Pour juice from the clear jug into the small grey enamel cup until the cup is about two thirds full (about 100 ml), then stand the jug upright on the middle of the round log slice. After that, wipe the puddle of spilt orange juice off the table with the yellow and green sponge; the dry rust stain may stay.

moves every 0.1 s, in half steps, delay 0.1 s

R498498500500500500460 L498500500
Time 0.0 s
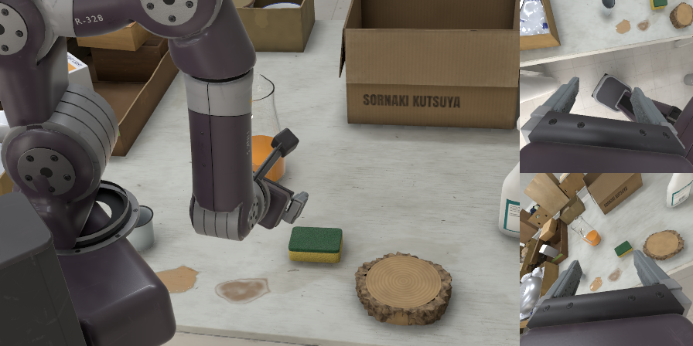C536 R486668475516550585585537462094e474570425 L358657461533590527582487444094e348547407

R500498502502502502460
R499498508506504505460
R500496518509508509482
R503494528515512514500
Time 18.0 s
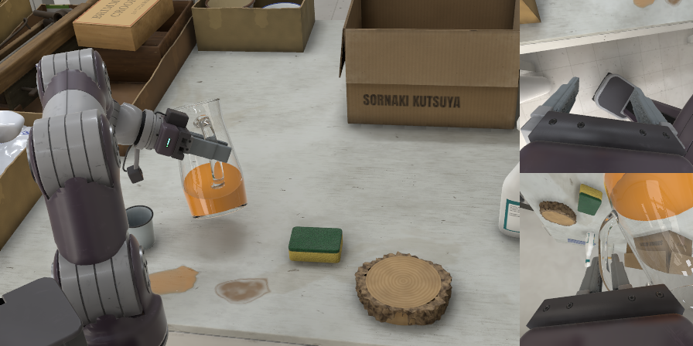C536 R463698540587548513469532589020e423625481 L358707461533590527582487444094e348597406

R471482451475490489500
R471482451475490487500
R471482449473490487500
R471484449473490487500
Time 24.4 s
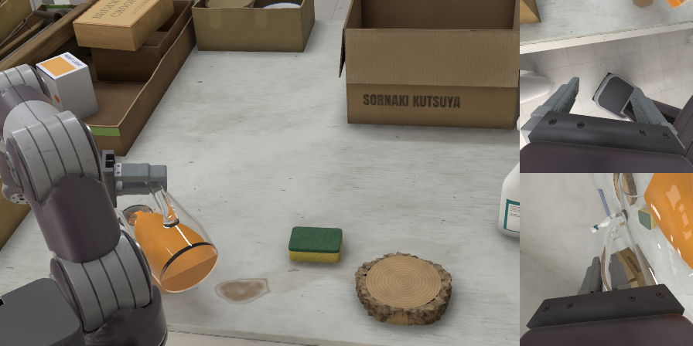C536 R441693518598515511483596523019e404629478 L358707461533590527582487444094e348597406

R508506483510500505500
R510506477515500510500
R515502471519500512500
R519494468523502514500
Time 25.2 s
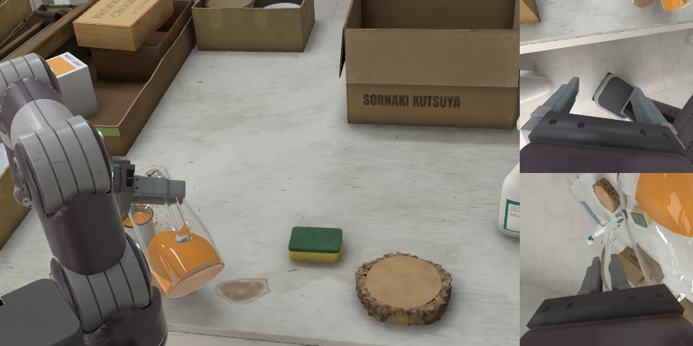C536 R452695508594530515467578552019e414619467 L358707461533590527582487444094e348597406

R564494467525518513500
R564496469525516511500
R562496468527514511500
R559498470529514511500
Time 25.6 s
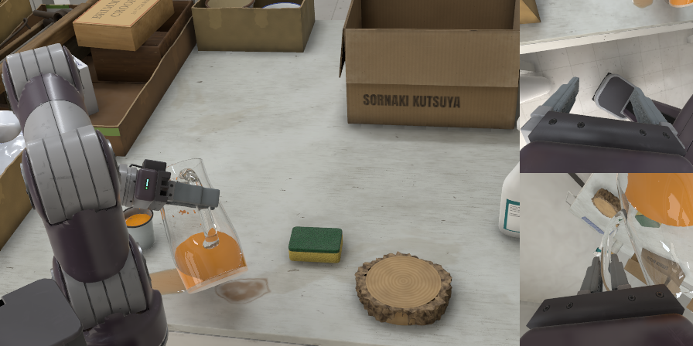C536 R467696502593536510468564569019e423615463 L358707461533590527582487444094e348597406

R559500472531514509500e535482490
R559500474533514508500e532478501 Le500496504
R559500472531514507500e532478503 Le500498500
R559502472531514507500e534482502 Le500502496
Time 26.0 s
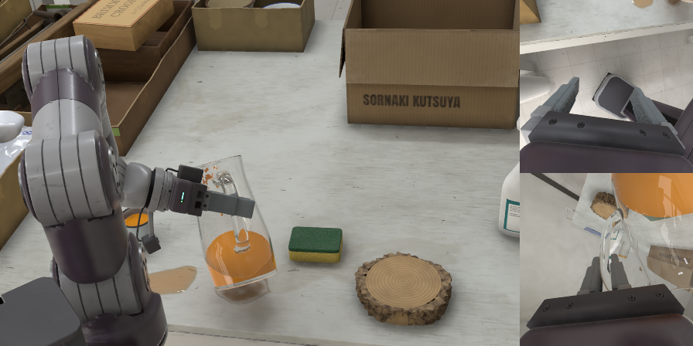C536 R480697497591540509472545585019e430611463 L358707461533590527582487444094e348597407

R559500470532514505500e536488498 Le501502494
R557498472534514504500e537492496 Le501502494
R559498472534514504500e535494490
R559500472534514502500e541496496 Le500500498
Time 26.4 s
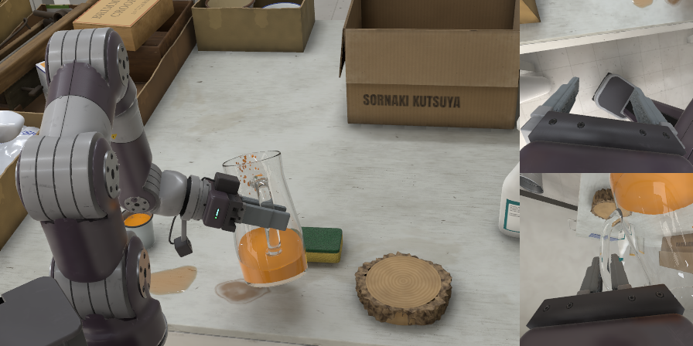C536 R494699491590542508480524595020e438610463 L358707461533590527582487444094e348597406

R559498472534514502500e541502494
R561498474536514500500e541504488
R563498472536516500500
R565500471534516500500
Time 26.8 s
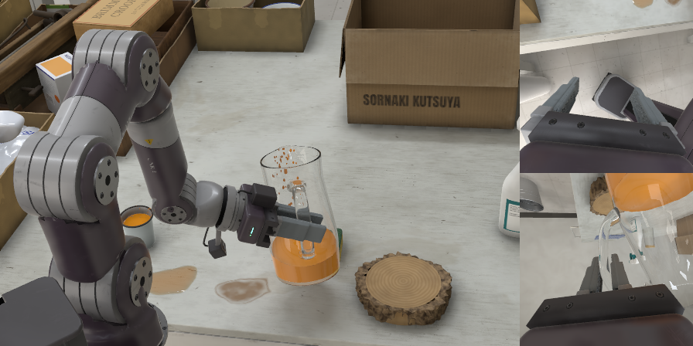C536 R508701485591541508490503599021e447611462 L358707461533590527582487444094e348598406

R570502469534518498500e522504486 Le499494508
R578506464530520497500e548522483
R585508461524522497500e553522490
R587508459516522498500
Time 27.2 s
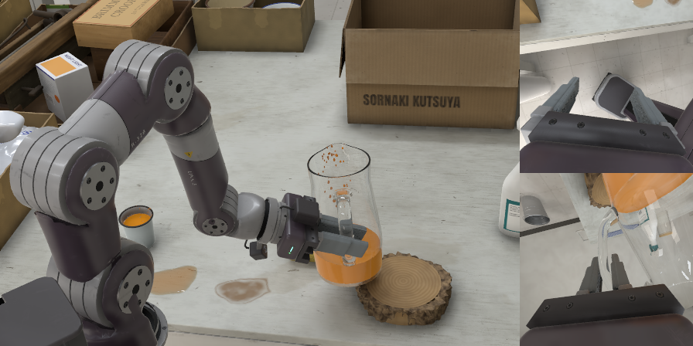C536 R522704479592540503502487599021e455615460 L358707461533590527582487444094e348597407

R582504462512520497500
R559500470510516497500
R536496482508510497500
R517490494
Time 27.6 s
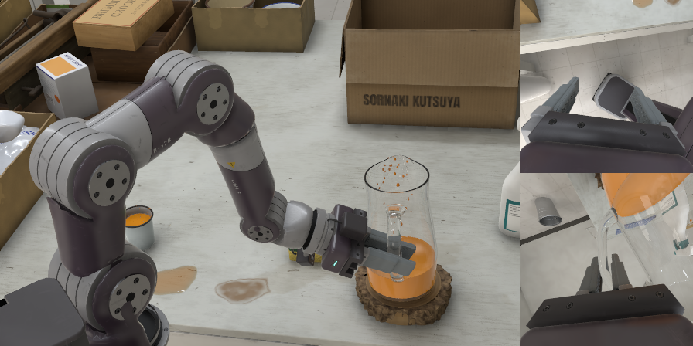C536 R538707472591540491517484597021e467620459 L359707461533590527582487444094e348597406

hold
hold
R498492500510500497500
R498492500513500495500
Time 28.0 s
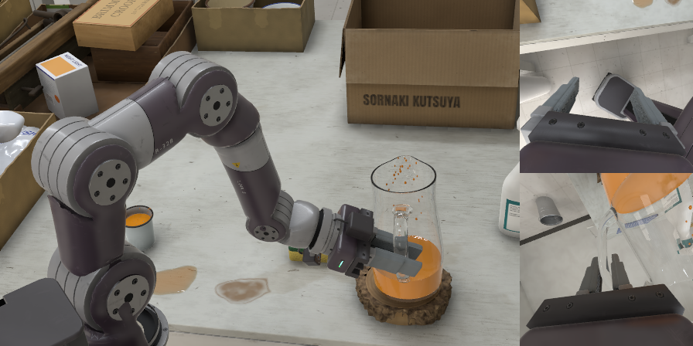C536 R539707472592539491516483597021e467620459 L358707461533590527582487444094e348597406

R498492500512500497500
hold
R498490500510500497500
hold
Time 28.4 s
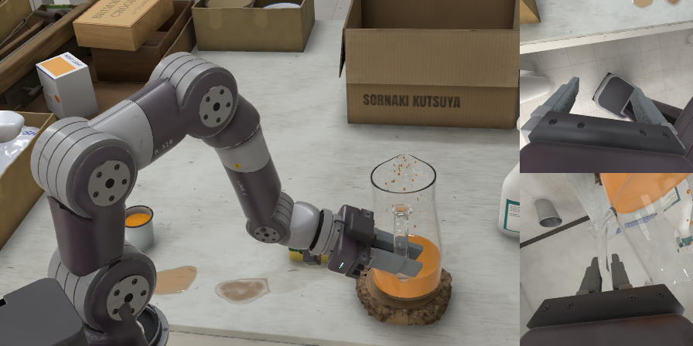C536 R539707472592539492516481597021e467620458 L359707461533590527582487444094e348597406

hold
hold
R498492500
hold
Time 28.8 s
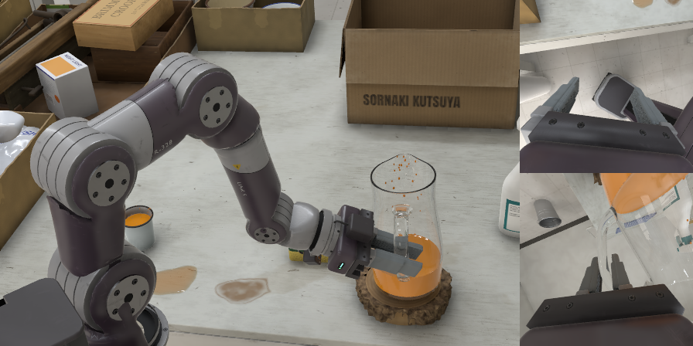C536 R539707472592539493516480597021e467620458 L359707461533590527582487444094e348597406

R496492502
hold
R498490502510500499500
hold
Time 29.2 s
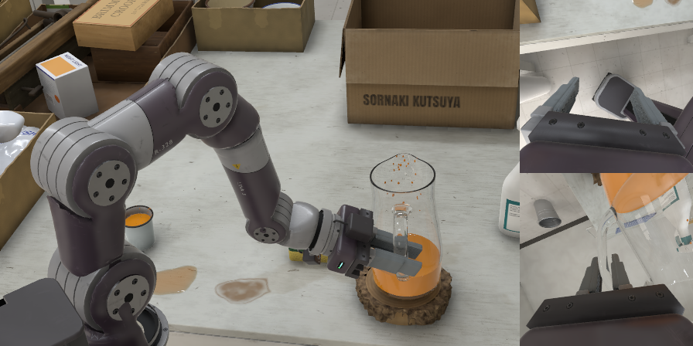C536 R539707472592539493516480597021e467620458 L358707461533590527582487444094e348597406

hold
R496498500510500499500
R496504500512500501500
R498512500514500501500
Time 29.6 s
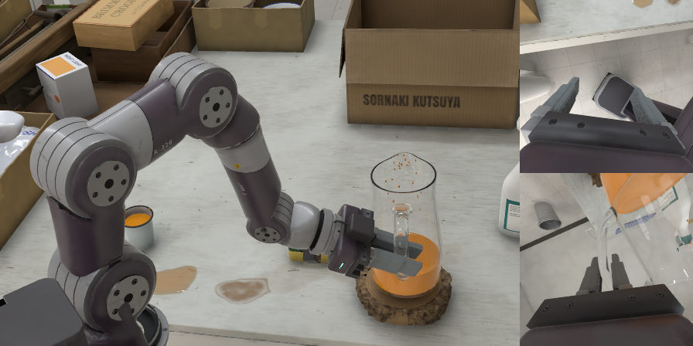C536 R539708472591540493516478596021e467620458 L358707461533590527582487444094e348597406

R498514500516500502500
R498514500
R496510500510500501500
R496502500
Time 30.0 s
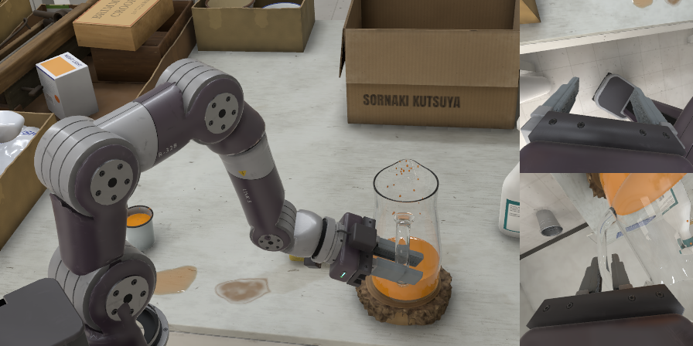C536 R539712472590542495517474595022e468622459 L359707461533590527582487444094e348597406

R498504500500498500522
hold
R498504500502500500500
hold
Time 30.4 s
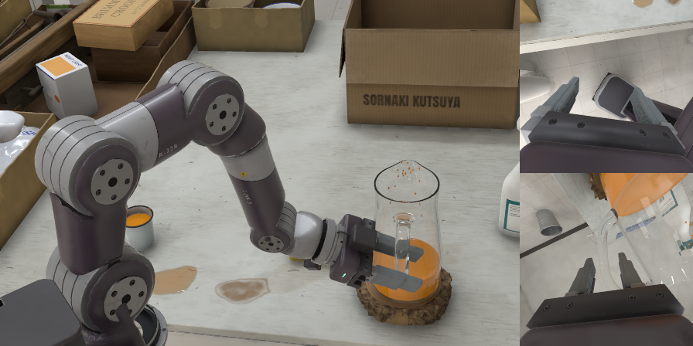C536 R539713473590543495517475595044e469623459 L358707461533590527582487444094e348597406

hold
hold
hold
hold
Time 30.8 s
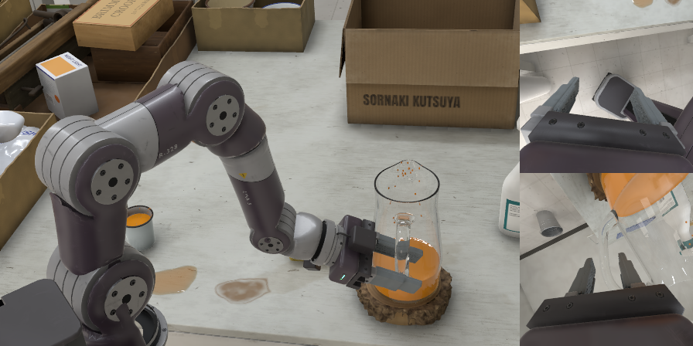C536 R539713472590543495517474595044e469624459 L358707461533590527582487444094e348597406

hold
R498500498
hold
hold
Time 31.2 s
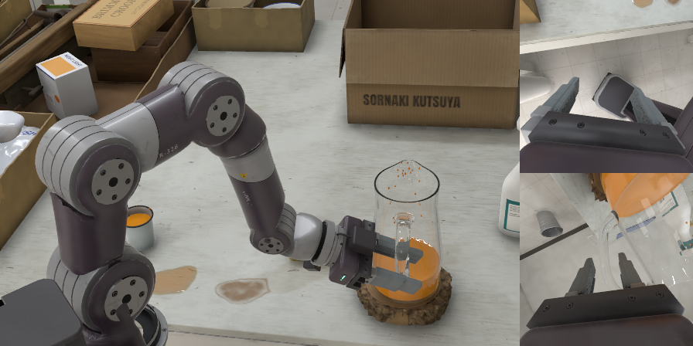C536 R539713472590543495517475595044e469624459 L358707461533590527582487444094e348597406

hold
R490496501
R476496501
R457496506
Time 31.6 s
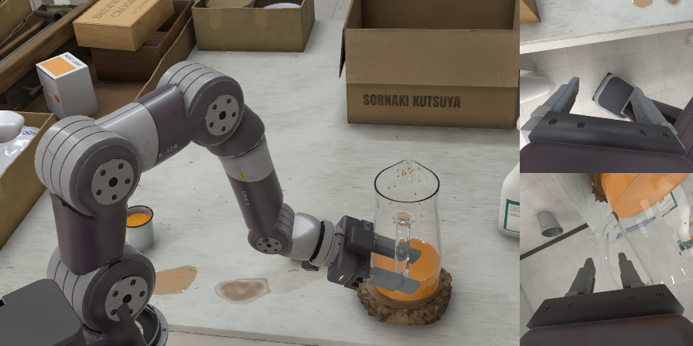C536 R537713473590543496517475595044e468623460 L358707461533590527582487444094e348597406

R443492510
R432484513
R426480516500500502500
R421484522498500504500
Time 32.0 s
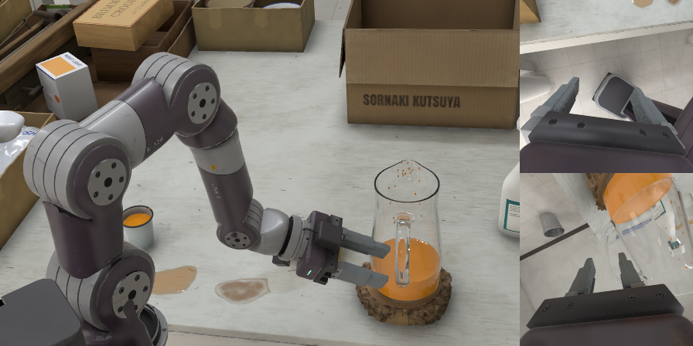C536 R523710475590543496517474595044e459619462 L358707461533590527582487444094e348597406

R420494530495500506500
R421510542495500508500
R420524550493498511540
R423530560491498511540
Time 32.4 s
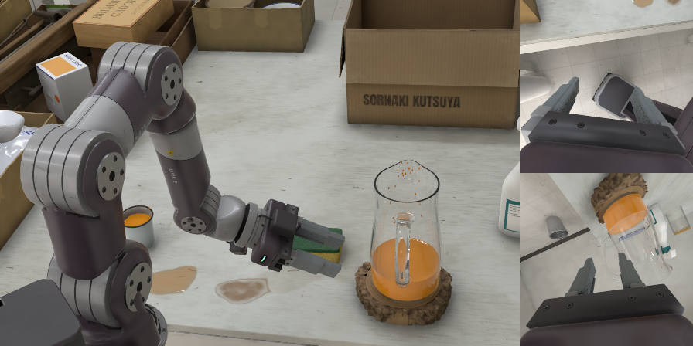C536 R508711482588546495517478596044e451618467 L358707461533590527582487444094e348597406

R430534569491498513540
R442538576491498513515
R453538584493498513500
R466536589493498513500
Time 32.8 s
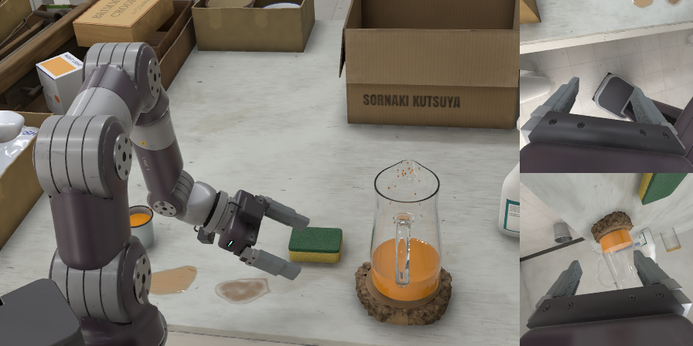C536 R493720500584554491518488598094e441624480 L358707461533590527582487444094e348597406

R478536590493498513500
R492536594493496513500
R502532595493496513500
R511528586493496511500
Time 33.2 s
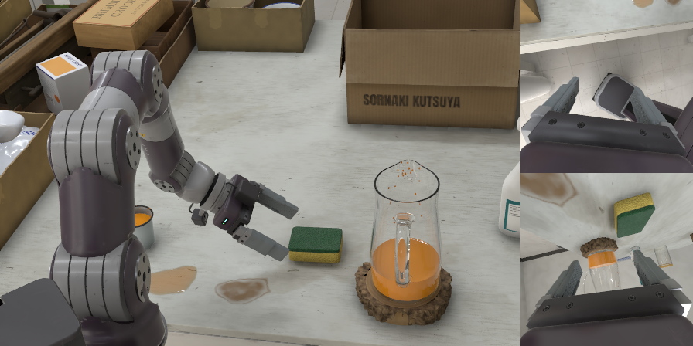C536 R491727517580560489518495598094e441631489 L358707461533590527582487444094e348597406

R514524576495496510500
R512516554497498508500
R509508533
R504502515
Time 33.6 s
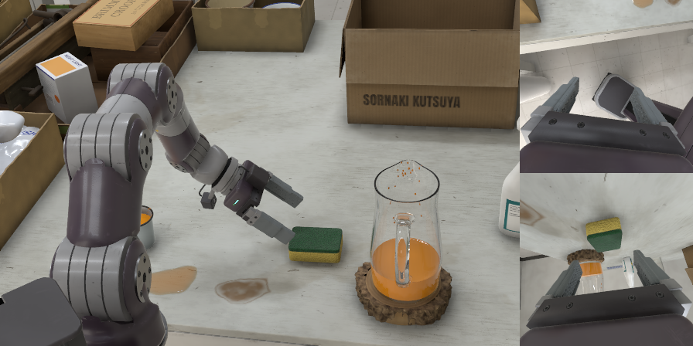C536 R493731532576564486517501599094e443640496 L358707461533590527582487444094e348597406

hold
hold
hold
R506506497
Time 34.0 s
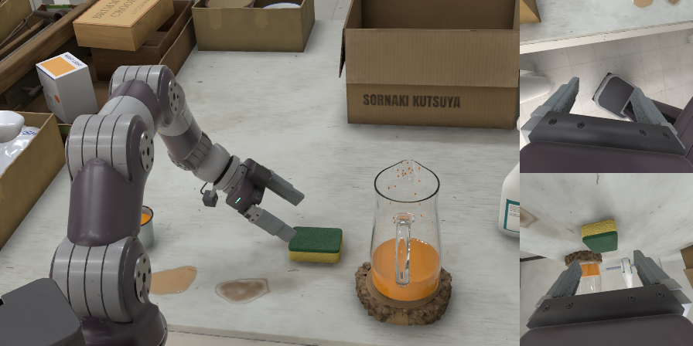C536 R493732533576564487516500599094e444641497 L358707461533590527582487444094e348597406

R515518496
R523530492
R529538491
R529538493
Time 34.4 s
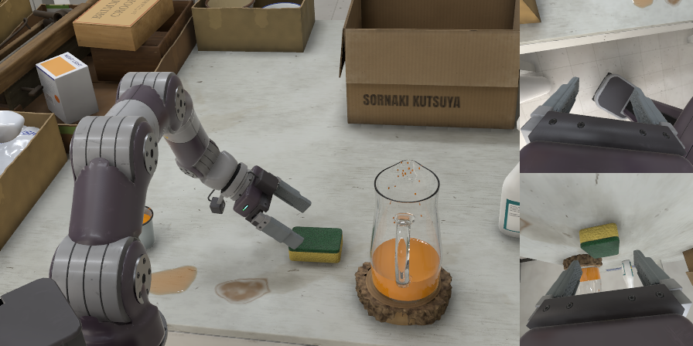C536 R498738532576564487517500599094e447646498 L358707461533590527582487444094e348597406

R525532493
R521526494
R517520494
R511510495
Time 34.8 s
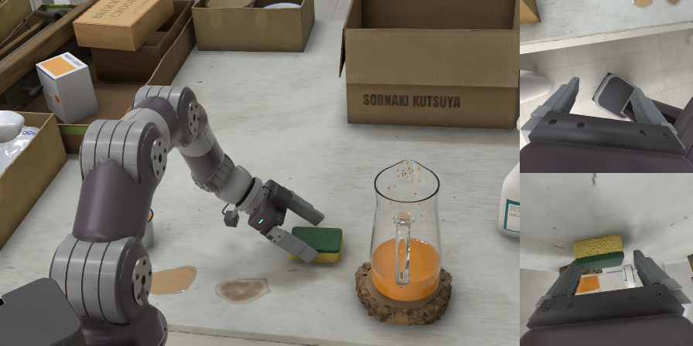C536 R502744531576564487517500599094e450651499 L358707461533590527582487444094e348597406

hold
R500498498
R500498498500500500460
R500498498500500500460
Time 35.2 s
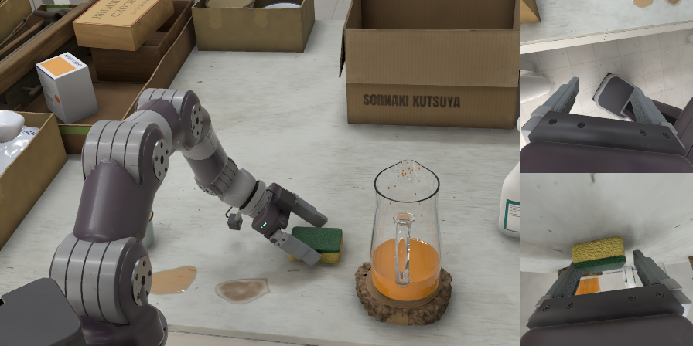C536 R504745531576564487516500599077e451653499 L358707461533590527582487444094e348597406

R498498498500500500466
R498498498
hold
hold
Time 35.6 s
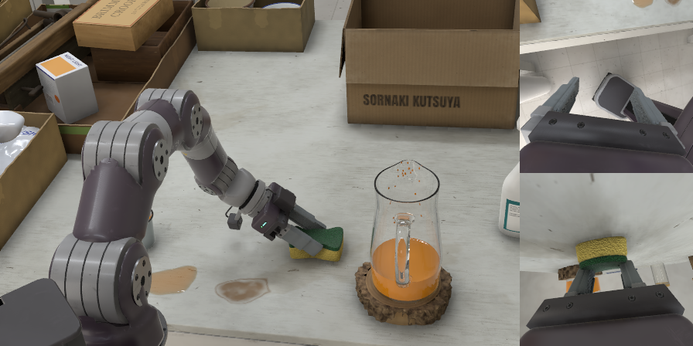C536 R504745531576564487516500599045e451652499 L358707461533590527582487444094e348597406

R498488498
R498476498
R500470498
R500470496
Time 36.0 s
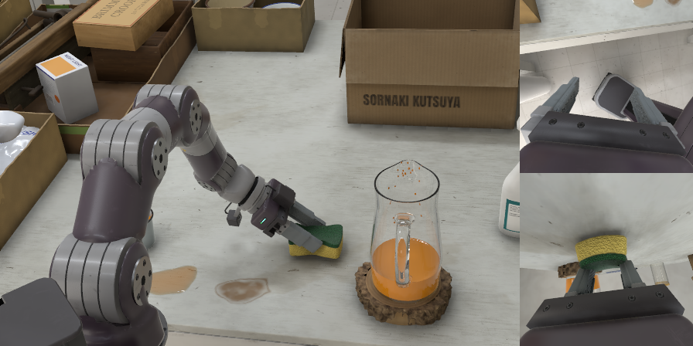C536 R503742531576564487516500599044e450650498 L358707461533590527582487444094e348597406

R500482496
R500492498
hold
hold
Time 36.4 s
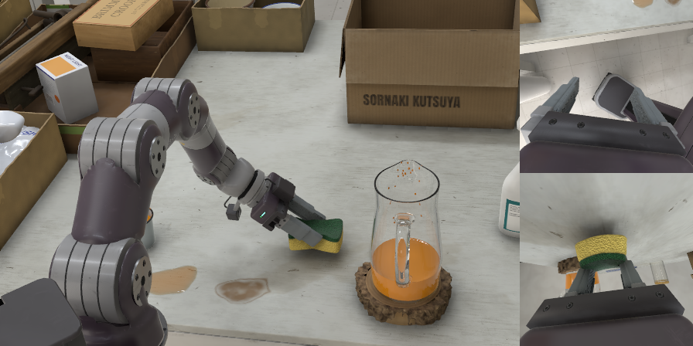C536 R504739531576564487516500599044e450647498 L358707461533590527582487444094e348597406

R481498492500494500500
R461498486500486500500
R434498477502478500500
R411498470502470500500
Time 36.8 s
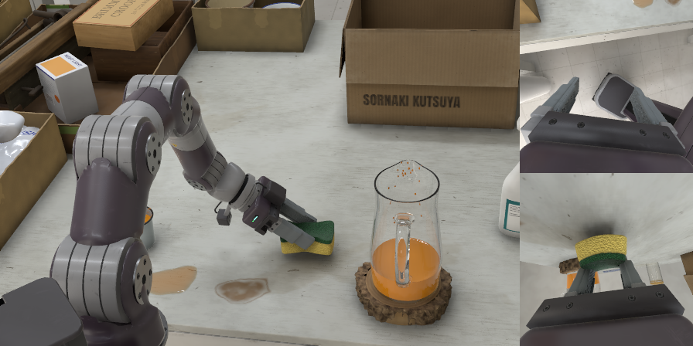C536 R498739529576564493509500600044e448645497 L358707461533590527582487444094e348597406

R401500465500466500500e437472469
R397500465500466500500e434478463 Le500498504
R395502465500466500500
R397502465500464500500
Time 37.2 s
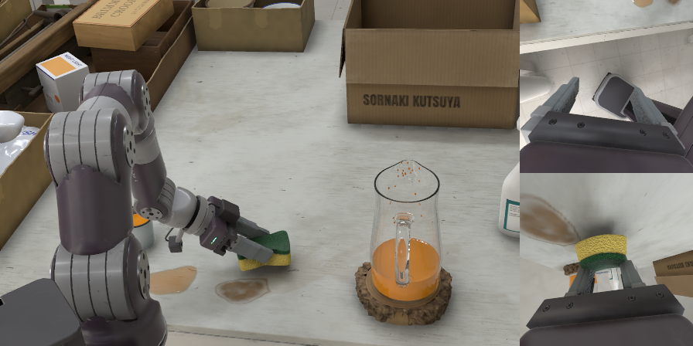C536 R476740522576564513484500599044e435639490 L358707461533590527582487444094e348597406

R397502465498464500500
R395500465498466502500
R403504468500468502500
R416510473500472500500
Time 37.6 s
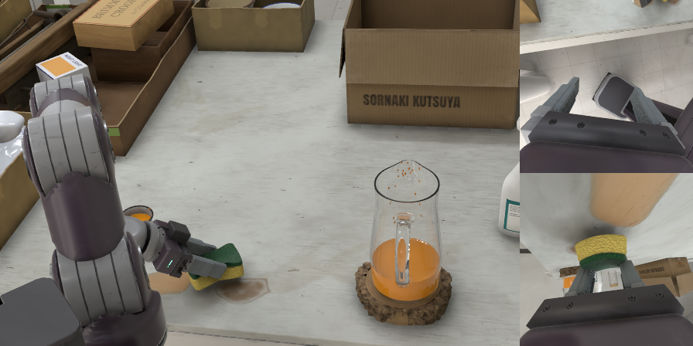C536 R452741514569564534456500590044e416636481 L358707461533590527582487444094e348597407

R446520482500482500500
R473530493500492502500
R485524506
R488514515
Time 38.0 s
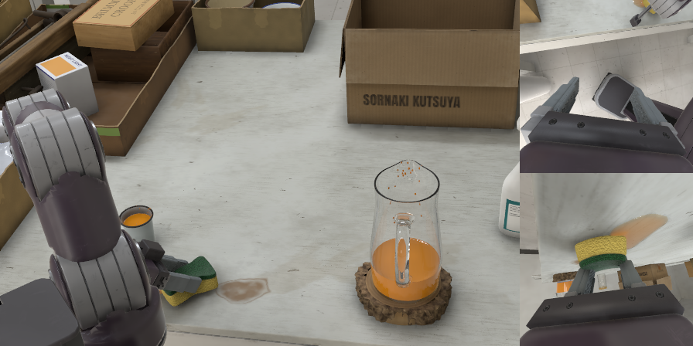C536 R444745512566564539449500586045e410640479 L358707461533590527582487444094e348597407

R481508530
R473504543
R470502551
R468502553
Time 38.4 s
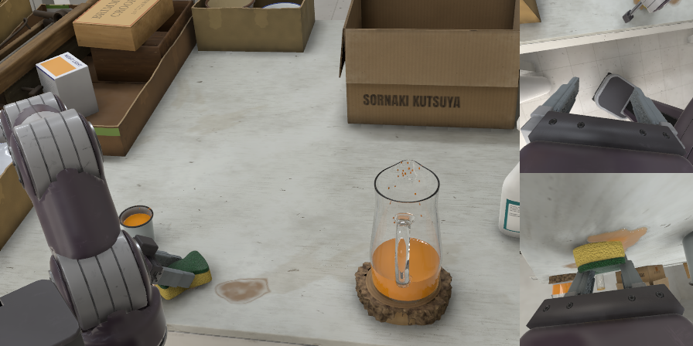C536 R440746518566564539449501586045e408642481 L358707460533590528582487444094e348597407

R466502541
R463502524
R466502500
R472502479
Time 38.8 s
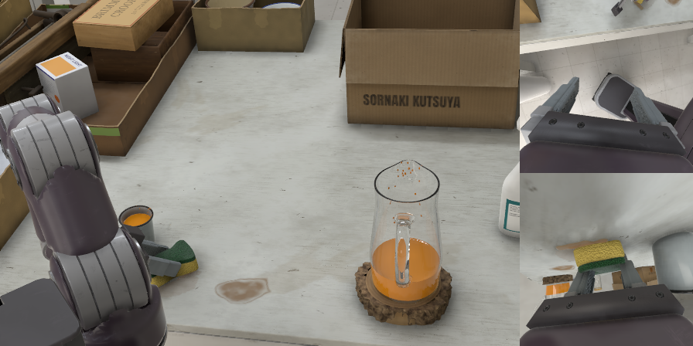C536 R433746525566564539449501586045e405644484 L358707461533590527582487444094e348597407

R492502463
R513502451
R526502446
R532502447498500500500
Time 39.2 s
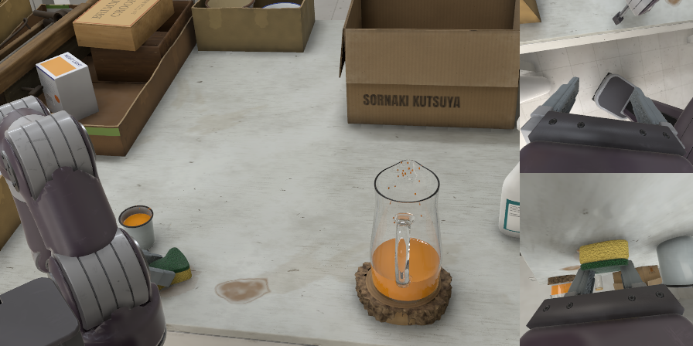C536 R432746518566564540448499586045e403642480 L358707461533590527582487444094e348597407

R535502455
R534502467
R523502494
R510502521
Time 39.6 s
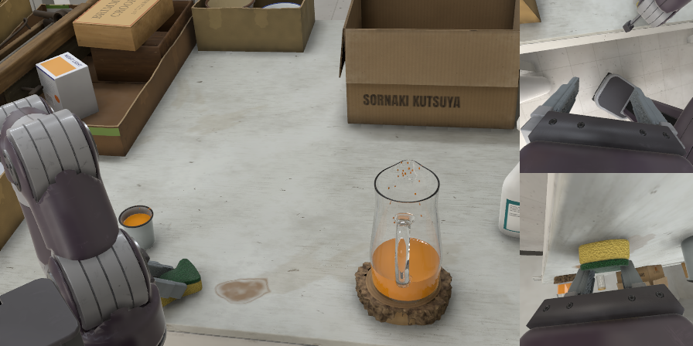C536 R438746510565564540448500585045e405641478 L358707461533590527582487444094e348597407

R494502538
R481502548
R472502551
R473498549
